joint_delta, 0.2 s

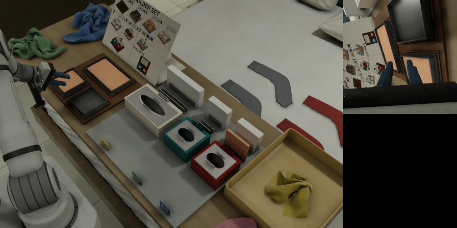R joints -73 51 96 -73 55 -128, 397 518 103, 78 -12 -61, -60 15 -79, 28. Torso joints 537. Camera 32 -579 1145, 43 49 -76, 76 -66 0

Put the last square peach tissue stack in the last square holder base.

R547474529560508523500
